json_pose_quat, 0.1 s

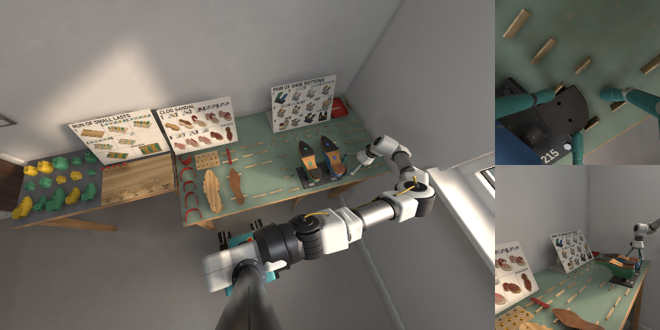R 292 -735 819, 1 17 -99, -97 -24 -5, 66, tips 0 -40 200, 34 20 200, -34 20 200. Base. Camera 51 -31 1881, 39 -11 -91, -29 -96 -1
{"arm": {"position": [0.292, -0.735, 0.819], "rotation": [0.068, -0.785, 0.614, 0.050], "gripper": 0.066, "thumb": [0.000, -0.040, 0.200], "index": [0.034, 0.020, 0.200], "middle": [-0.034, 0.020, 0.200]}, "base": [0.000, 0.000, 0.000]}

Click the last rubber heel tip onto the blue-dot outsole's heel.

{"arm": {"position": [0.291, -0.735, 0.819], "gripper": 0.058, "thumb": [0.000, -0.038, 0.199], "index": [0.032, 0.019, 0.199], "middle": [-0.031, 0.018, 0.199]}}
